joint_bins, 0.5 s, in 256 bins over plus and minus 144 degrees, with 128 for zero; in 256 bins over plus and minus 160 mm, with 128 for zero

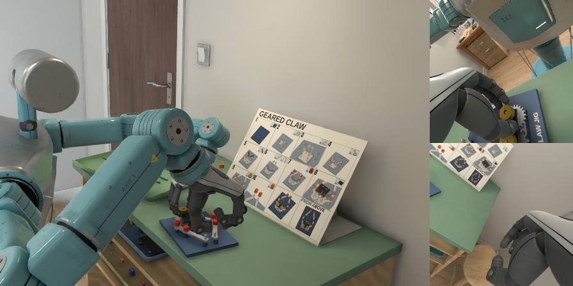R joints 139 83 -81 113 95 -90 23, 490 -392 208, 0 0 -100, 99 15 0, 8, tips 18 30 107, 18 63 108, 6 43 74. L joints 111 10 -82 64 126 -96 -85, 531 6 58, -1 -1 -100, 81 59 -1, 30, tips 15 -24 124, 24 -69 125, 7 -70 125. Torso joints 109. Base. Camera 272 -1008 574, 30 90 -30, 95 -30 5

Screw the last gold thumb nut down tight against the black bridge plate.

128 128 128 128 128 128 128 21 128 128 128 128 128 128 128 128 128 129 140 126 148 122 151 161 79 128 128 128 128 128 128 128 128 128 129 128 128 128
